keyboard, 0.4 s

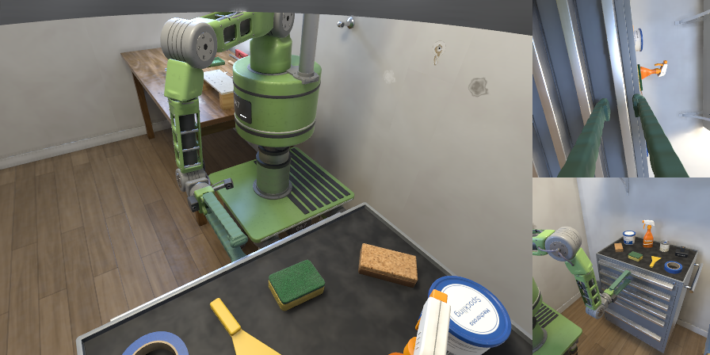R -59 596 480, 52 0 -86, 0 -100 0, 52. Camera 1511, 1 62 79, 100 -2 0

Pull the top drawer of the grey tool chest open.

> d18 f1 s30
